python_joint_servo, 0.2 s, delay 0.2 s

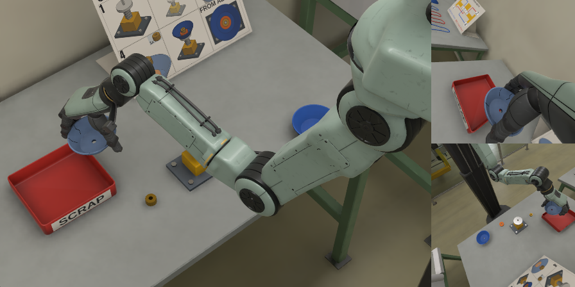R joints 2 22 89 10 -76 -16, 711 31 184, -1 -1 -100, 97 25 -1, 101, tips 19 -6 149, 27 121 150, 5 107 150, -16 109 145. Torso joints 828. Base. Camera -127 683 1442, 37 -50 -78, -81 -59 -1
arm.servo_j([0.033, 0.383, 1.549, 0.168, -1.321, -0.273])
arm.gripper.move(0.101)
arm.move_thumb(0.019, -0.006, 0.149)
arm.move_index(0.027, 0.121, 0.150)
arm.move_middle(0.005, 0.107, 0.150)
arm.move_ring(-0.016, 0.109, 0.145)
torso.move(0.828)
base.move(0.000, 0.000, 0.000)

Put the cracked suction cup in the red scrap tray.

arm.servo_j([-0.030, 0.527, 1.203, 0.279, -1.144, -0.466])
arm.gripper.move(0.085)
arm.move_thumb(0.019, 0.001, 0.151)
arm.move_index(0.027, 0.117, 0.151)
arm.move_middle(0.006, 0.104, 0.150)
arm.move_ring(-0.016, 0.108, 0.145)
